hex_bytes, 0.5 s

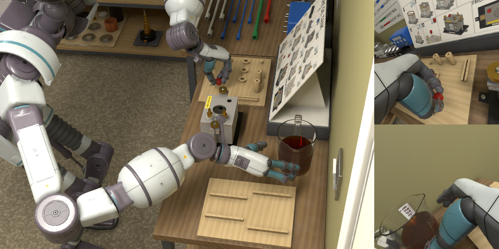R 180 1296 1170, 70 49 52, 60 0 -80, 116, tips 22 -11 153, 30 126 155, 6 126 154. L 14 1322 1591, 0 100 0, -87 0 -49, 11, tips 21 -41 153, 34 -73 155, 8 -71 153. Base. Camera 2238, -5 70 72, 100 7 0

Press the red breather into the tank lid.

8008008008008008000538008008008008008008008008009FC8BB3B78167EC803FFF8017F07FE7FF80F7FF80280E7FB800800800
